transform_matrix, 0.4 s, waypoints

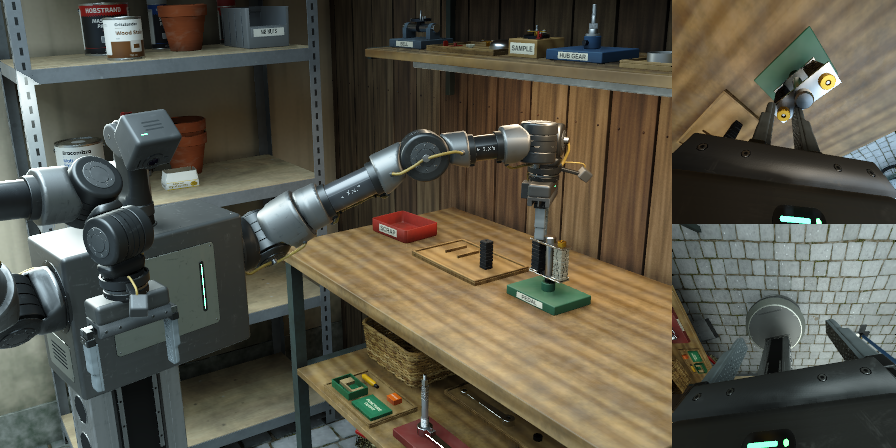R 352 -163 155, 0 0 -100, 0 -100 0, 110. L 405 778 152, 0 0 -100, 42 -91 0, 24. Base. Camera 1298 -552 679, -73 61 -30, 65 76 -4
right matrix: 1.000 -0.001 0.000 0.352 -0.001 -1.000 0.001 -0.163 0.000 -0.001 -1.000 0.155; gripper: 0.110
left matrix: 0.907 0.421 -0.005 0.405 0.421 -0.907 -0.002 0.778 -0.005 0.000 -1.000 0.152; gripper: 0.024
base: 0.000 0.000 0.000

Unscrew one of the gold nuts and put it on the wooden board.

right matrix: 1.000 -0.001 0.001 0.351 -0.001 -1.000 0.002 -0.164 0.001 -0.002 -1.000 0.155
left matrix: 0.871 -0.491 -0.002 0.405 -0.491 -0.871 0.005 0.778 -0.004 -0.003 -1.000 0.153
